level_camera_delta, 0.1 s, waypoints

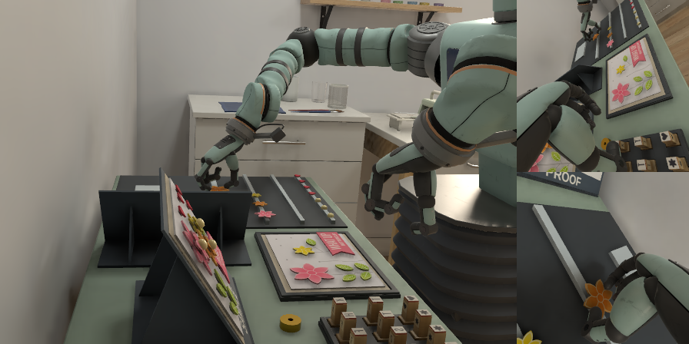R -64 331 1066, 0 100 0, -87 0 -49, 16, tips 14 20 90, 14 60 92, 5 37 57. L 169 218 594, 0 100 0, 61 0 -79, 25, tips 13 -13 91, 13 -65 92, 6 -36 63. Base. Camera 1152, 1 26 97, 100 -5 0

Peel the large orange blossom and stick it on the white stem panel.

R500491500500500500497t500501500i500499499m500500500 L500500499500500500501t501500500i500500500m500500500 B500501500
